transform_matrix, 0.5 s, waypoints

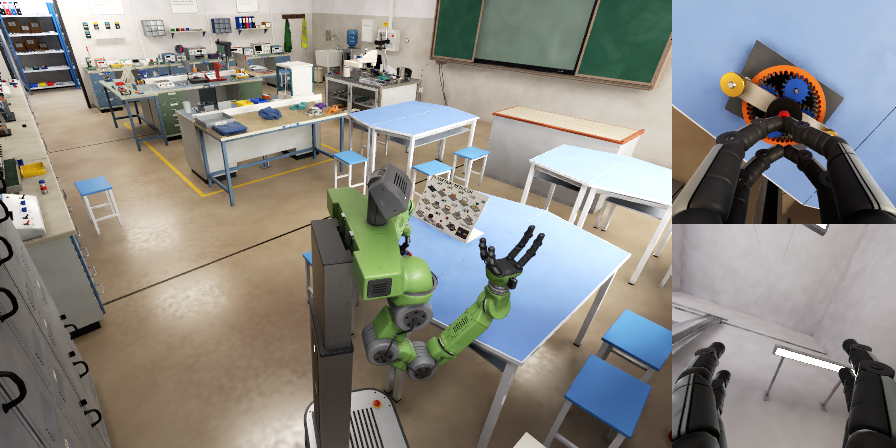R 324 -241 693, -9 -9 99, -99 -8 -9, 126, tips 18 -74 147, 18 74 147, -18 74 147, -18 -74 147. L 365 565 117, 1 1 -100, 85 -53 0, 0, tips 18 5 147, 18 -8 147, -18 -6 147, -18 6 146. Base. Camera -294 -953 1233, 17 84 -51, 98 -20 0
right matrix: -0.086 -0.993 -0.086 0.324 0.993 -0.079 -0.086 -0.241 0.078 -0.093 0.993 0.693; gripper: 0.126; thumb: 0.018 -0.074 0.147; index: 0.018 0.074 0.147; middle: -0.018 0.074 0.147; ring: -0.018 -0.074 0.147
left matrix: 0.534 0.845 0.009 0.365 0.845 -0.535 0.008 0.565 0.012 0.003 -1.000 0.117; gripper: 0.000; thumb: 0.018 0.005 0.147; index: 0.018 -0.008 0.147; middle: -0.018 -0.006 0.147; ring: -0.018 0.006 0.146
base: 0.000 0.000 0.000

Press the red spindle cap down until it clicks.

right matrix: -0.086 -0.993 -0.086 0.325 0.993 -0.079 -0.084 -0.239 0.077 -0.093 0.993 0.693
left matrix: 0.535 0.845 0.000 0.364 0.845 -0.535 -0.005 0.564 -0.004 0.003 -1.000 0.117; thumb: 0.018 -0.004 0.143; index: 0.018 0.003 0.143; middle: -0.018 0.003 0.143; ring: -0.018 -0.003 0.143
